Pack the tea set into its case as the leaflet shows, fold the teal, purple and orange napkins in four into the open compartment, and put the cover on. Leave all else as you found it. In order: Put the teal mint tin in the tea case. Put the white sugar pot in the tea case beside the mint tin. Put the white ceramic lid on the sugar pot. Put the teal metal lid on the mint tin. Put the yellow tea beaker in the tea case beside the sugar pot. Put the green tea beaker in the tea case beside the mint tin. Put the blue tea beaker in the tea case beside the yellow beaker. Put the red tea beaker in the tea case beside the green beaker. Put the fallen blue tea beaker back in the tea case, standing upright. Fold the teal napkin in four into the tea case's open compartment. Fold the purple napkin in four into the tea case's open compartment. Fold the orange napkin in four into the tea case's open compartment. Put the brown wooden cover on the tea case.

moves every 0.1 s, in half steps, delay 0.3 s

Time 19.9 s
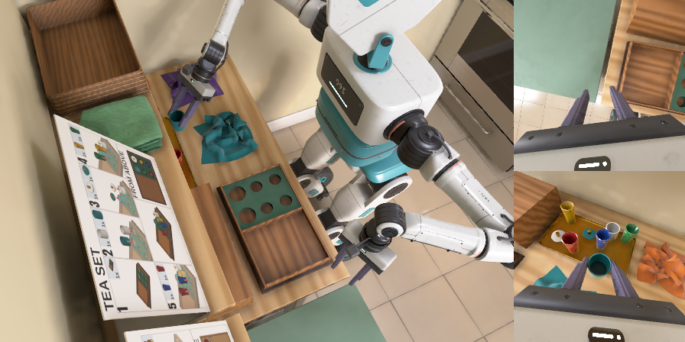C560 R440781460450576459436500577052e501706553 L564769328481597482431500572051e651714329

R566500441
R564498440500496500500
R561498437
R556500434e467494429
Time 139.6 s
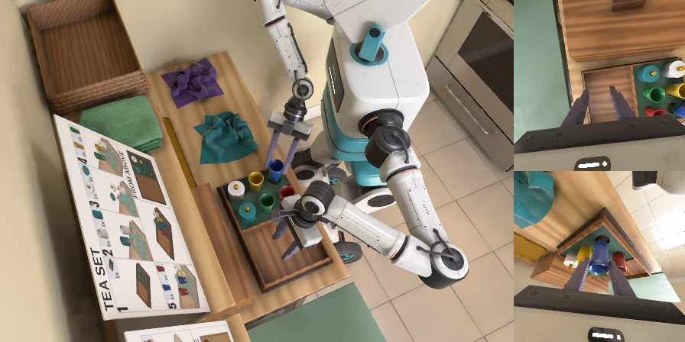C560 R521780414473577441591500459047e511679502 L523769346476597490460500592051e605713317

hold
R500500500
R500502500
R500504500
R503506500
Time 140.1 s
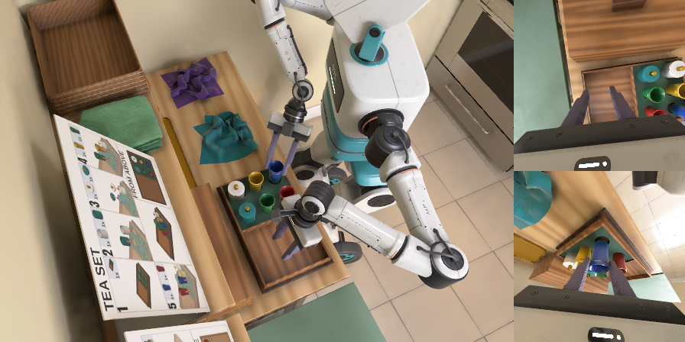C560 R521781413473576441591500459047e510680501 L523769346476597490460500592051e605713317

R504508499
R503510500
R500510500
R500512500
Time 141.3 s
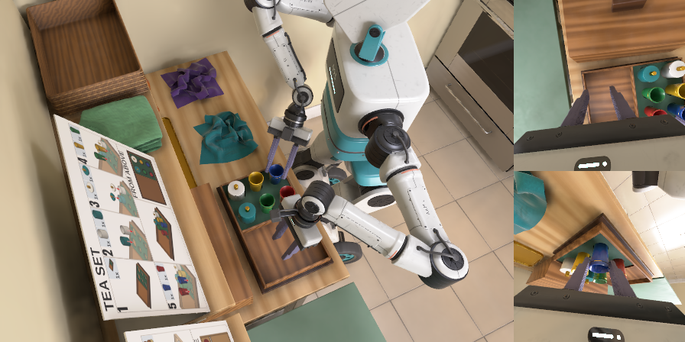C560 R522787413473577441591500459047e508686499 L523769346476597490460500592051e605713317

hold
R500500500500500500513
hold
hold
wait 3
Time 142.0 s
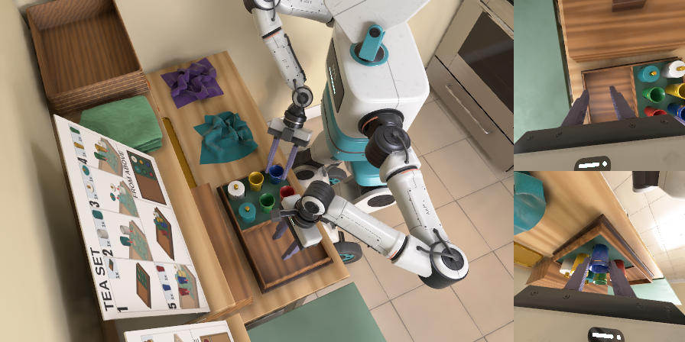C560 R522788413473576441591500459047e508687499 L523769346476597490460500592051e605713317

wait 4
R500498500
R501494501
R501486501
R501478501
R501470504
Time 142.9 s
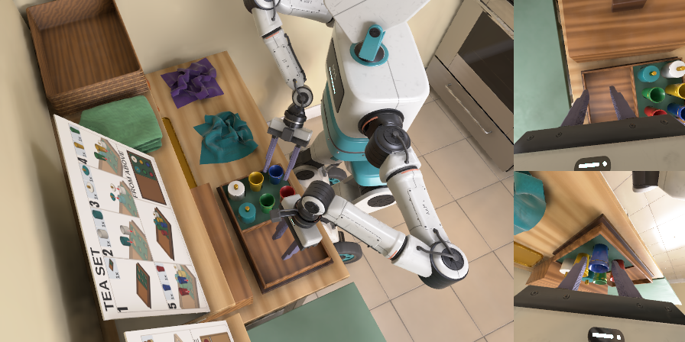C560 R522788413473576441591500459060e508687499 L523769346476597490460500592051e605713317

R501466504
R500464506500502500500 L499498501
R497464508500504497500 L496498504500502500500
R490470513500508492500 L494498508500504500500
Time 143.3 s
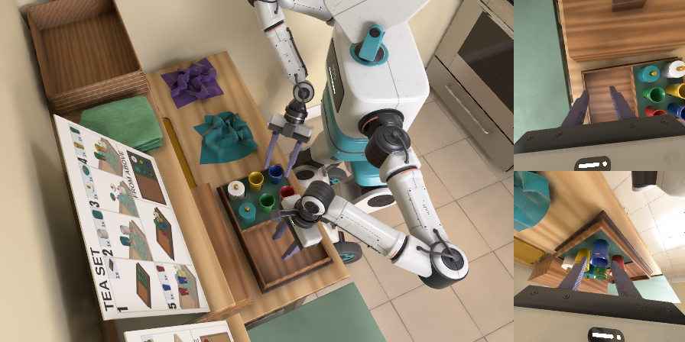C560 R522782414473576441591500459060e510682501 L523769346476597490460500592051e605713317

R486474517500514489500 L491496514501504499500
R480480522500520486500 L489496517500506497500
R476486527500524480500 L486496520500508497500
R473488529500526477500 L483496522501508499500
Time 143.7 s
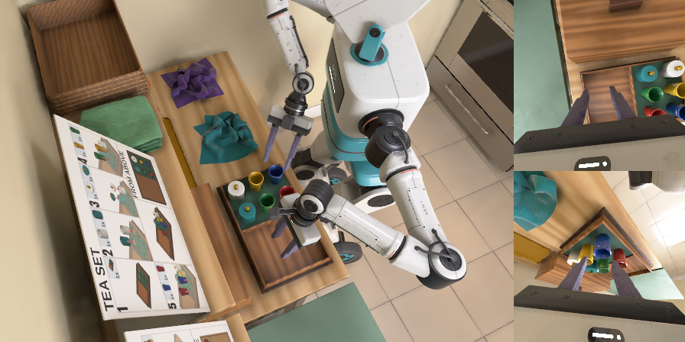C560 R521775416474578443589497455060e513674505 L522769347476597490462500592051e604713317

R473488529500526480500 L481496524501508499500
R470488529500526480500 L481496524501508499500
R470488529500526477500 L483496522500508497500
R473488529500528477500 L483496522500508497500
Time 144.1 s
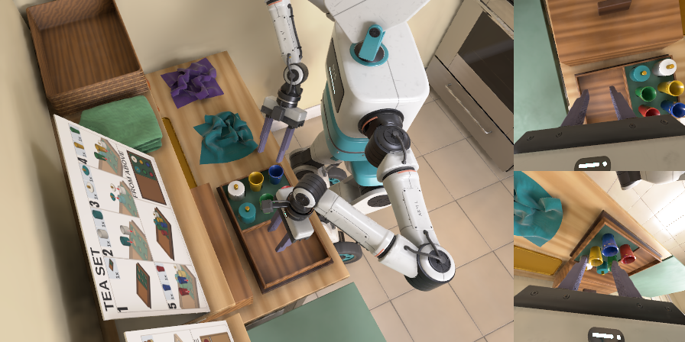C560 R516772422475581447578484439060e516669512 L519768352478597492467500594051e597713316

R473488529502528479500 L483496525501508499500
R473488529502526479500 L483496525500510500500
R473488529500526480500 L481496524500510500500
R471492531500528480500 L480496525500510497500
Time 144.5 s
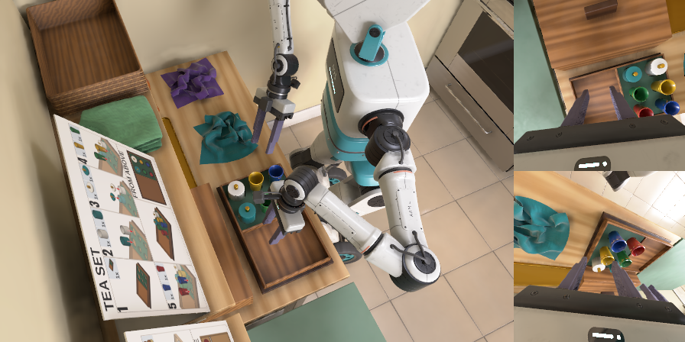C560 R510769428478585452561473425060e520664517 L515767357479598494472500596051e589712315

R470494529500530480497 L479498529500510497500
R471498528502530482500 L477500534500510497500
R471502528504530484500 L476500538500510497500
R470504529504530484500 L474502539500512497500
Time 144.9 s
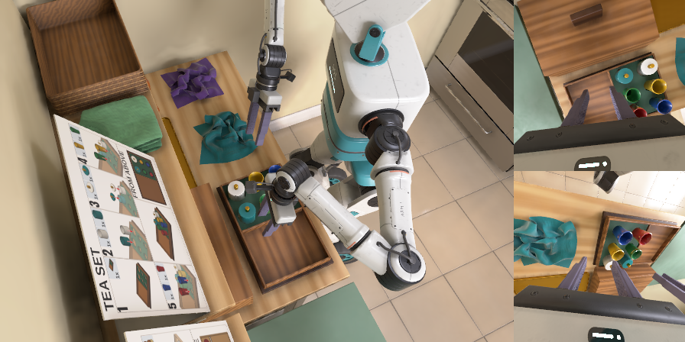C560 R503767435482588456539465415060e521663524 L511766362480598495480501598051e581712316

R467506529503532486500 L473504541501512499500
R469506528504532487500 L474502542503512497500
R470506529504532487497e501500501 L474502542501512496500e448492518
R469506528504532487500e501500501 L473502541500514497500
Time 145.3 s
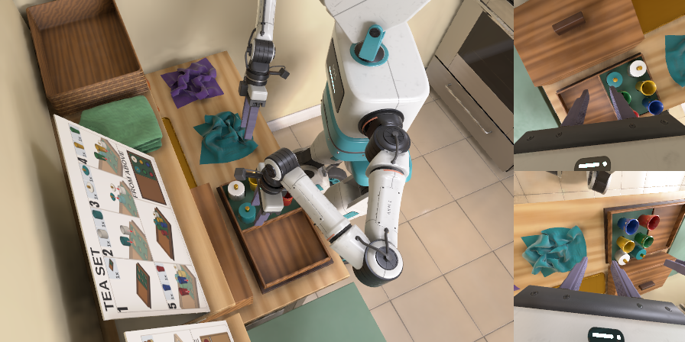C560 R497767441484591462514464408057e520666530 L505767371482598497488501599051e569711317

R469504528504530487500e497504503 L471502542500514497500
R470504529503530486500 L473504541500512497500
R469506528503532486497 L473504541500512497500
R470506527504532487500e490518507 L473502541500512497500
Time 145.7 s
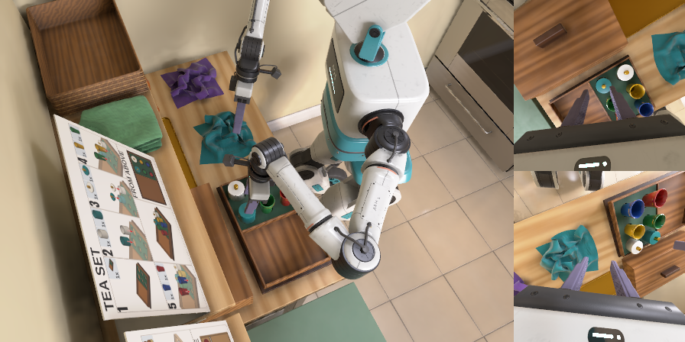C560 R490769447485594468488466407054e520667531 L500767380484599499498501600051e558710321

R470506527504530487500e489522508 L473502541500512497500
R470506529504530487500e489520508 L471502542501514499500
R470504529504532487500e490520507 L473502544501514499497
R471506525504532487500 L474504542500512497500
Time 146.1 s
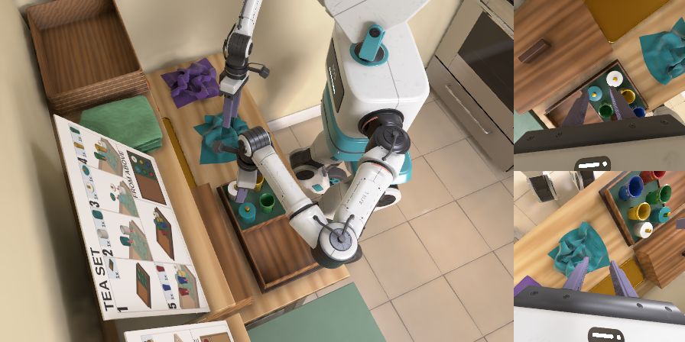C560 R484770453488596474463471412051e518670533 L494768389487599500507501600051e547710327

R472506522504532487496e487522501 L474506542500512497500
R473508521504532490500e487522501 L473506544500514497500
R472508520506532492494e487522498 L471508545500514497500
R473510515506534494500 L473512546500514497500
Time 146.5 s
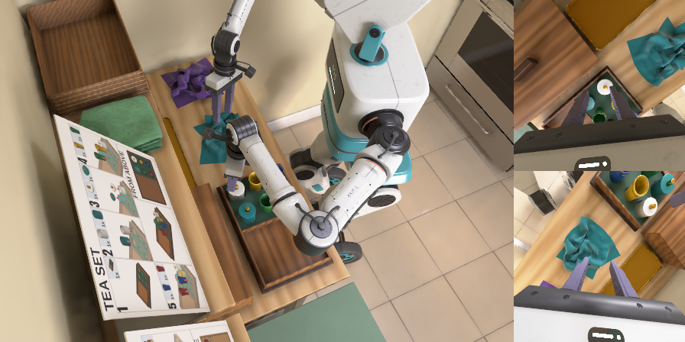C560 R477771459492598479440479422051e516675534 L488768398489599501517500599048e537710334

R474510514506534494500 L473514546499514499496
R476510512506532494500e490510484 L473514546497514497500
R476510512506532494500e487518487 L471512548499514496500
R476510512507534496500e487516484 L471514548500514497500
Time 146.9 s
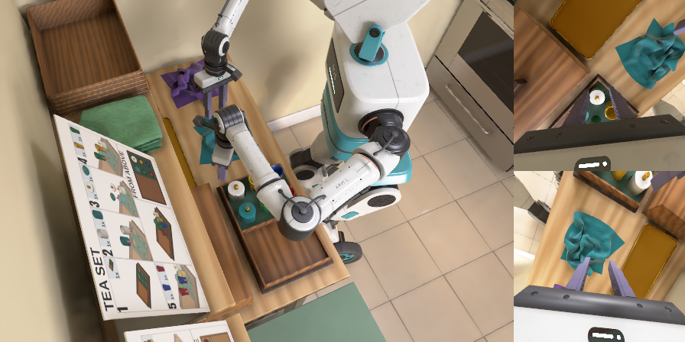C560 R472773463494599485422486439045e513679533 L482771408492600502527500596044e528710342

R474510511507534496496e490510479 L473514546499514499497
R476510512507534496500 L473514546499514499500
R477510514506532494495 L471514548499514496500
R476510512506532494500e489520483 L471514548499514496500
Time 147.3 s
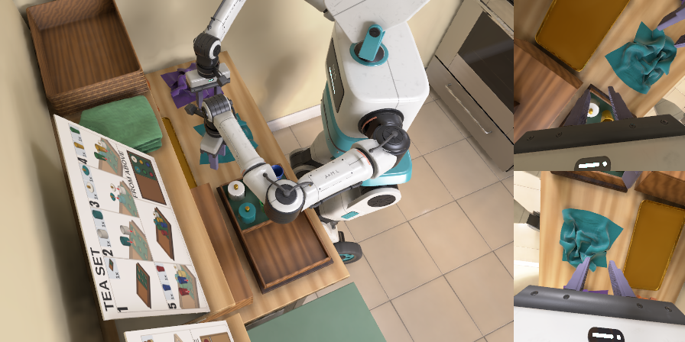C560 R466775466495599491409492460045e511682530 L476774418496600501537500593041e520711353

R477514511506534494500e486528486 L473514546499514499500
R479516510507532496500e487530487 L476518541500514500500
R483520508506530497500 L478522535500514500500
R486526506503530497500 L483528528499512499500
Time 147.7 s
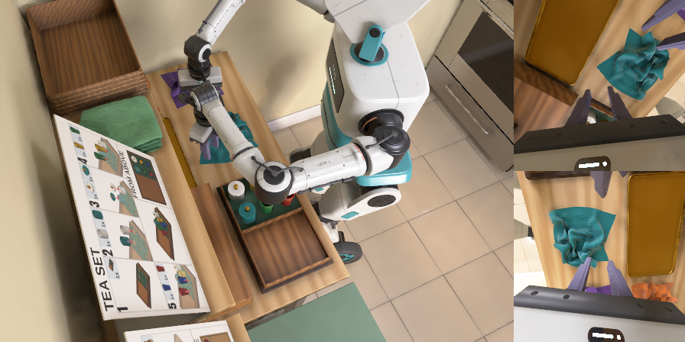C560 R461777469498600497401498484040e508685526 L469777429499600500547500588041e514712366

R489530506501528499500 L486530522500510500500
R493530504500524500500 L490530515501508501500
R493524501500518500500 L493526510500506500500
R497518500500512500500e496518501 L496516507500504500500
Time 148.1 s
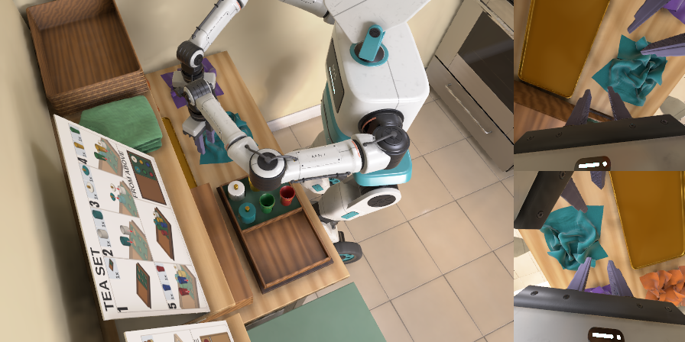C560 R458781470500600500400500505040e506690523 L466781435500600500555500584041e511714376

R497512500500508500500e497516506 L497510506
Re499508504
hold
hold
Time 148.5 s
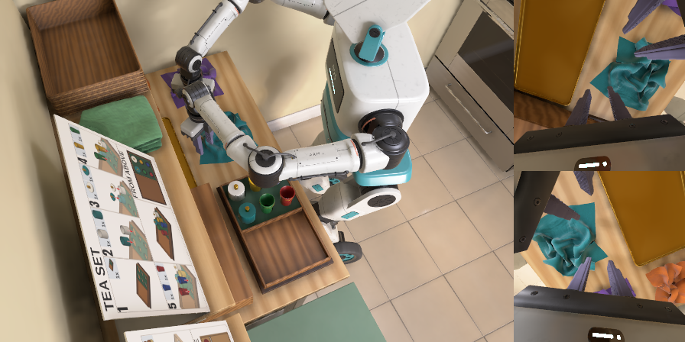C560 R456787471501600500402501520040e505694522 L464787438500600500559500581041e511717380

R500504500 L500504500
R500510500 L500510500
R500522500 L500520500500502500500
R500530500 L499530499500504500500
R501536501 L497536497500504500500
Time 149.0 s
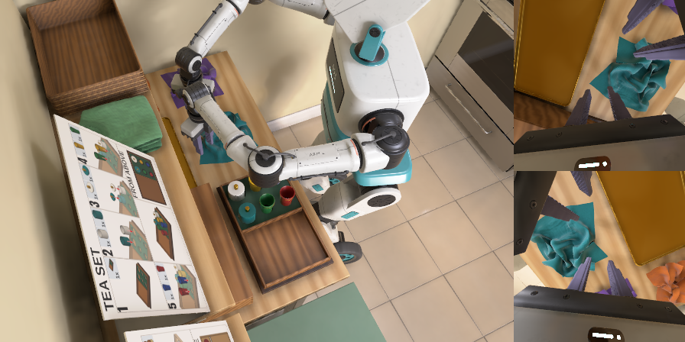C560 R456788471501600500402501521040e504695522 L464787438500600500559500581041e511717380

R501538501 L496540499
R500538500 L497538500500502500500
R499534499 L500534500
R500530500 L501530499500502500500
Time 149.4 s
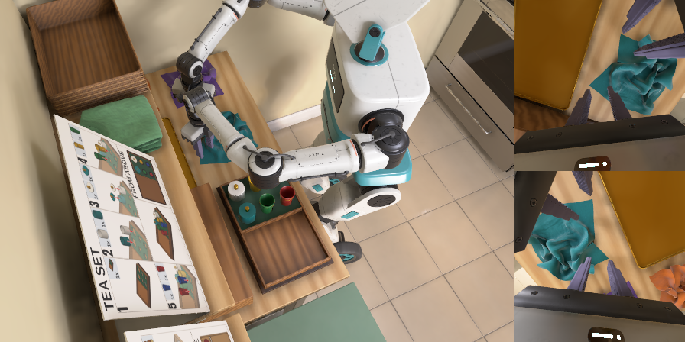C560 R456794471501600500402501521040e504699522 L464793438500600500561500580041e511720380

R500524500 L500524500
R500520500 L499520501
R500516500 L500518500
R500512500 L500512500
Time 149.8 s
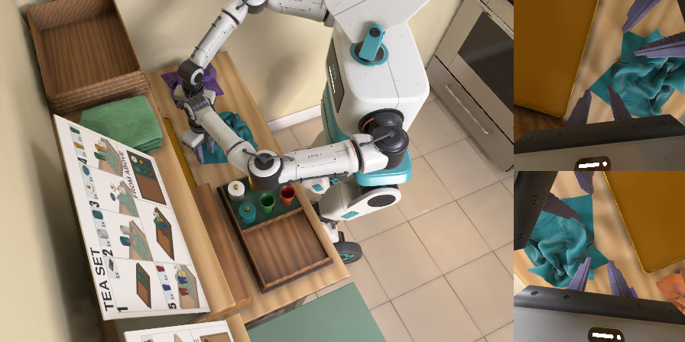C560 R456801471501600500402501521040e503704521 L463801438500600500562500579041e511724381

R500508500 L499506499
R500504500
L500502500
hold
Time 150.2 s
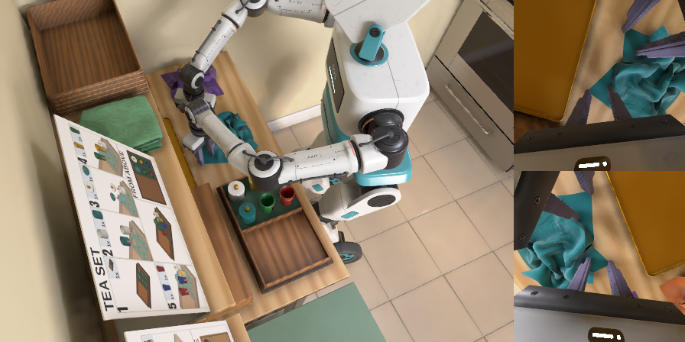C560 R456805471501600500402501521040e503706521 L463805438500600500562500579041e511726382

L500500500
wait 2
R500504500 L500502500
R500506500 L500506500
R500508500 L500508500
R500510500 L500508500
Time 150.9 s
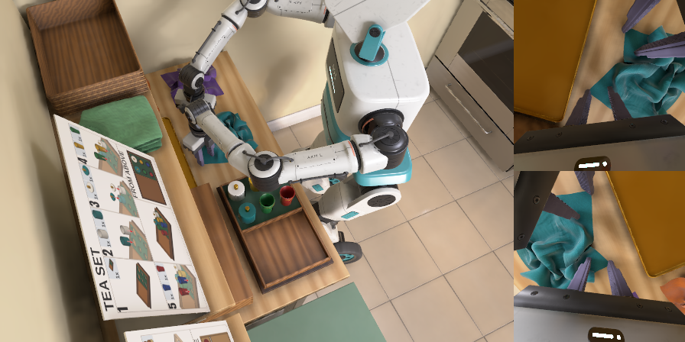C560 R456805471501600500402501521040e503706521 L463805438500600500562500579041e512726382

R500512500 L500508500500500500497
R500512500500500500500 L500510500500500500509
R500510500
L500508500
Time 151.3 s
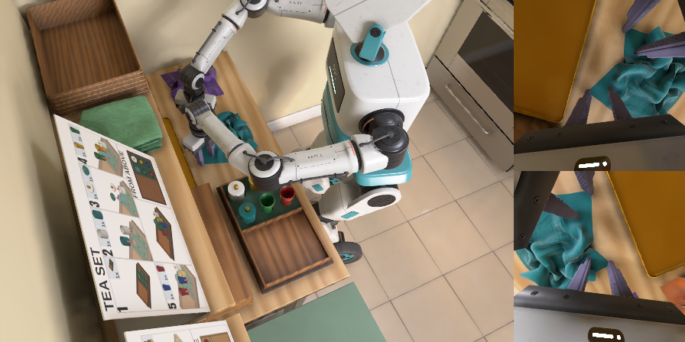C560 R456806471500600500402500521040e503707521 L463806438500600500562500579041e512726382

hold
hold
R500508500
hold
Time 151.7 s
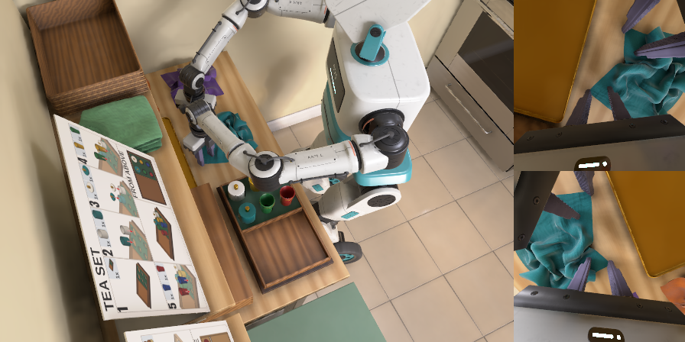C560 R456806471500600500402500521040e503707521 L463806438500600500562500579040e512727382

hold
R500508500500500500496 L500506500500500500497
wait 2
L500508500
L500508497500500500497
R500510500 L500508497500500500490
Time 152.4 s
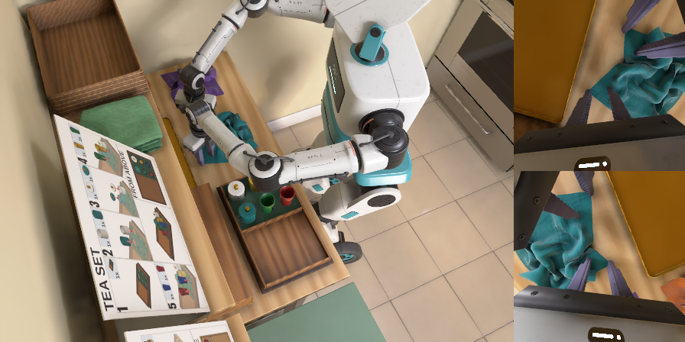C560 R456806471500600500402500521039e503707521 L463806438500600500562500579040e512727382

R501510501500500500495 L500508497499500499497
L501508499499500499505
hold
hold
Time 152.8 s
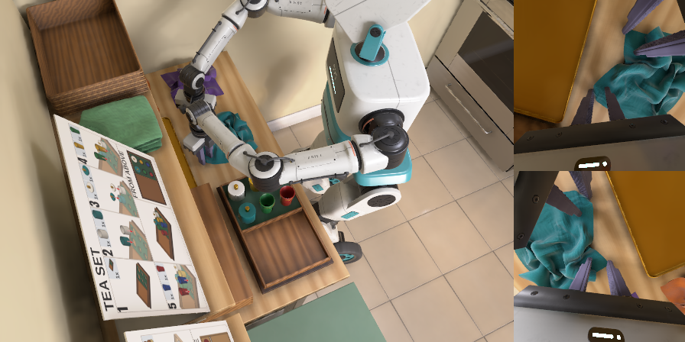C560 R456806471500600500402500521032e503707521 L463806438499600500562500579027e512727381

hold
hold
R499510501501500499496 L500510500500500500496
hold
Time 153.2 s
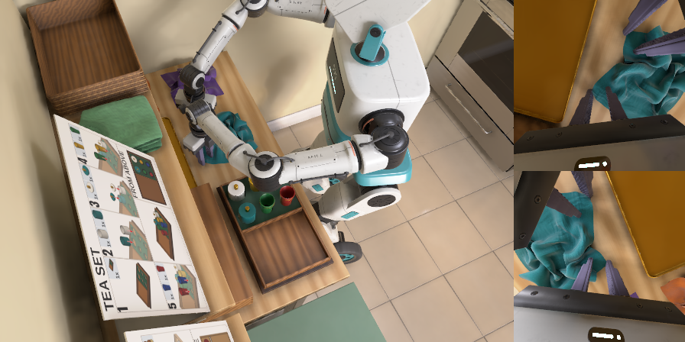C560 R456806471500600499402500521032e503707521 L463806438500600500562500579032e512727382

hold
R501510501
L501508499
hold
R501510501500500500496 L501508499499500499496
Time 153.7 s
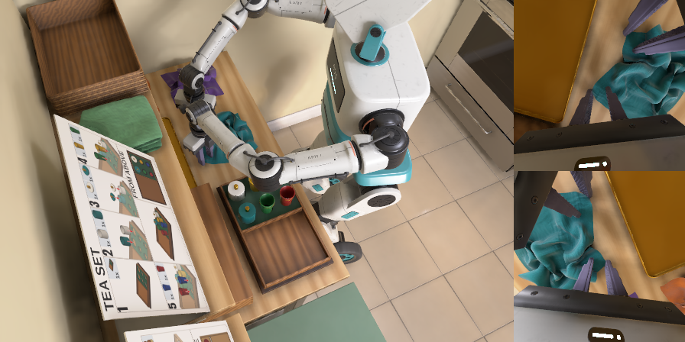C560 R456806471500600500402500521028e503707521 L463806438499600500562500579031e512727382

hold
hold
hold
R501508501501500499495 L501508499500500500496
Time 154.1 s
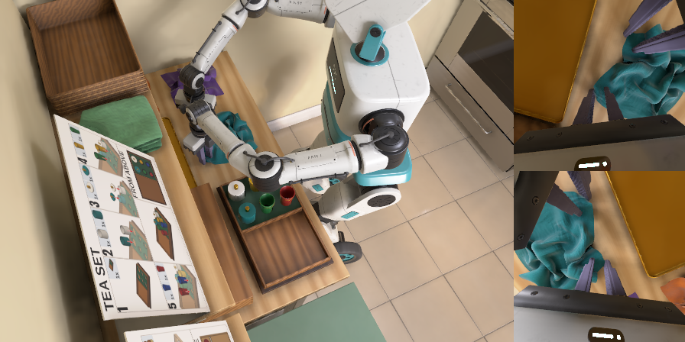C560 R456806471500600499402500521024e503707521 L463806438500600500562500579024e512727382

hold
R500510500 L500506497
hold
R501510501500500500496 L500508497499500499496
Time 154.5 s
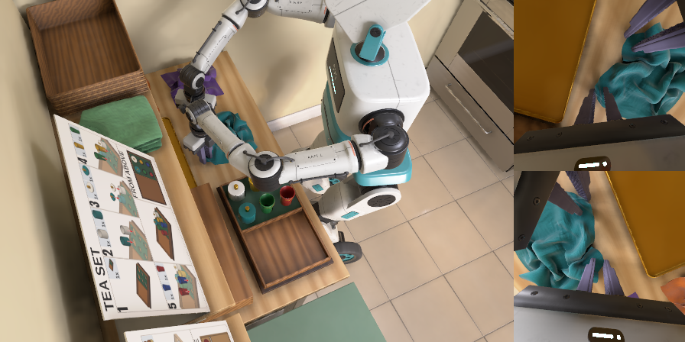C560 R456806471500600499402500521020e503707521 L463806438499600500562500579020e512727382

hold
hold
hold
R500510503503498500496 L501508499500500500496
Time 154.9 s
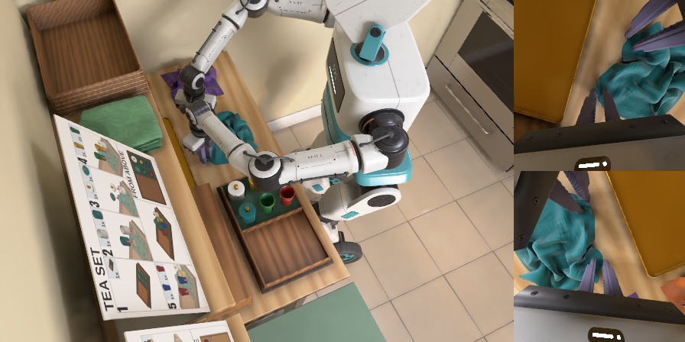C560 R456806471500600499402500522016e503707521 L463806438500600500562500578016e512727382

hold
R500510503500500500500
hold
R499510501500500500496 L500508497499500499497
L500508497499500499497
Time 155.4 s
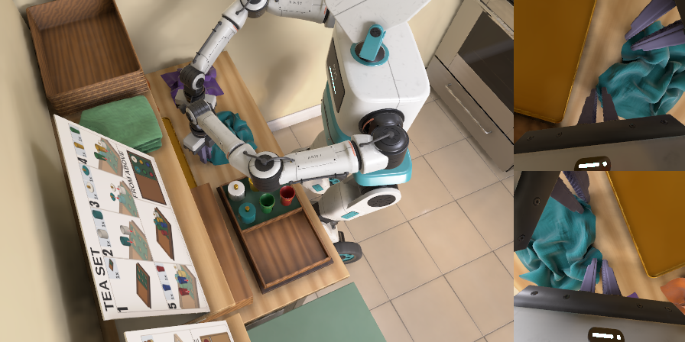C560 R456806471500600500402500521013e503707521 L463806438499600500562500578013e512727381

L500508500499500499497
hold
R501510501503500500497 L501508499500500500504
hold
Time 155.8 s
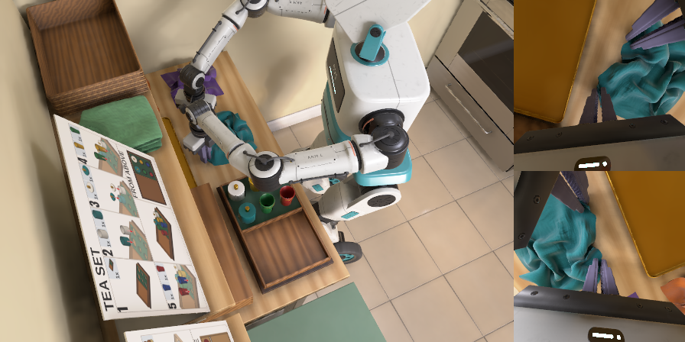C560 R456806471500600499402500521008e503707521 L463806438500600500562500578009e512727382

R501510501500500500505
hold
L500508500499500499495
hold
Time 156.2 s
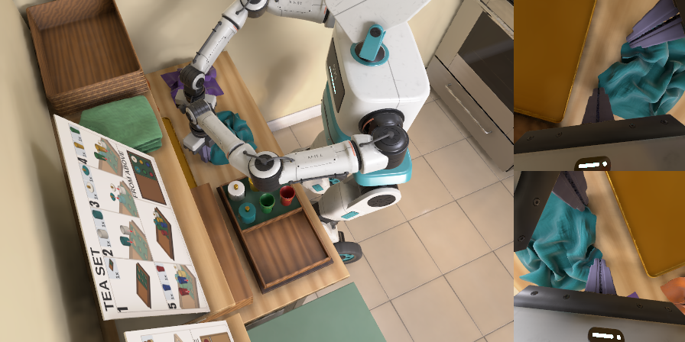C560 R456806471500600500402500521002e503707521 L463806438499600500562500579003e512726382

R501510501501498499495
hold
hold
hold
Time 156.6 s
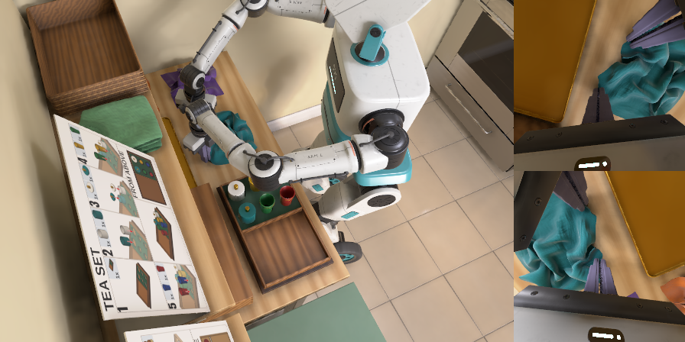C560 R456806471500600499402500522004e503707521 L463806438500600500562501579003e511726382

L501508499501500499500
hold
hold
hold
